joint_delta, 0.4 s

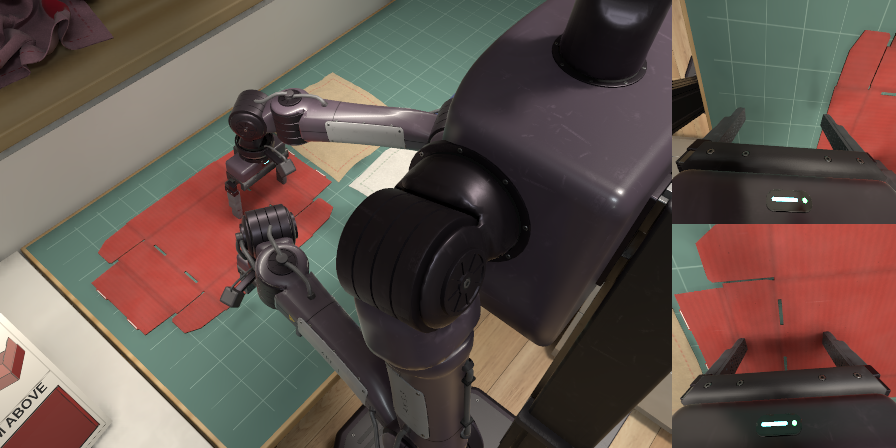R joints 30 -10 -19 50 -8 -81 30, 561 -24 15, 0 0 -100, -1 100 0, 110. L joints -18 1 -9 113 -22 -95 -59, 344 148 50, 0 0 -100, 100 1 0, 110. Torso joints 820. Base. Camera -75 503 979, 39 -47 -79, -74 -67 3

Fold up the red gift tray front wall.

R466507490549503486508501 L499500500502500500500500 B500500500
